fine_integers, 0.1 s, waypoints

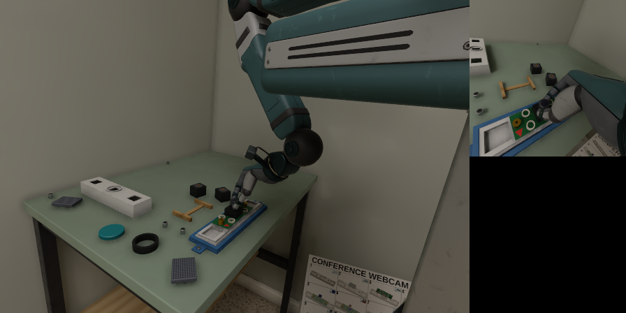R 348 58 860, 20 41 -89, 90 -44 1, 9, tips 14 29 125, 15 63 125, 7 44 68. Base. Camera -107 387 1133, 79 -55 -26, -55 -83 8
34819,5837,86047,-24064,-15024,-5854,926,1399,2888,12464,1529,6267,12490,657,4362,6764,0,0,0

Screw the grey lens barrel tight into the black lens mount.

34844,5848,86047,-24107,-14935,-6048,1144,1399,2688,12464,1531,6372,12469,653,4369,6917,2,0,12
